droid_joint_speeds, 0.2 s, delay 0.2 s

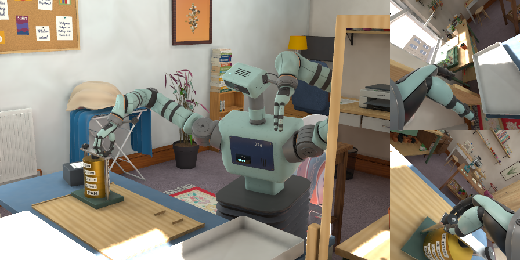R joints 60 116 -36 112 111 -76 68, 490 -449 1041, 0 0 -100, 95 -32 0, 23, tips 13 21 105, 19 57 105, 3 57 105. L joints 153 83 -88 106 146 -126 112, 449 237 1234, 0 0 -100, -96 -27 0, 81, tips 13 10 103, 18 -89 104, 3 -90 105. Torso joints 154. Base. Camera 1779 762 1557, -82 -52 -24, -53 85 1

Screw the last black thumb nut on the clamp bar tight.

[0.10, 0.05, -0.23, -0.21, 0.57, 0.34, -1.37, 0.59, 0.000, -0.027, 0.000, 0.001, 0.029, 0.001, -0.002, 0.030, 0.001, 0.00, 0.00, 0.00, 0.00, 0.00, 0.00, 0.00, 0.00, 0.000, 0.000, 0.000, 0.000, 0.000, 0.000, 0.000, 0.000, 0.000, 0.000, 0.000, 0.000, 0.00]
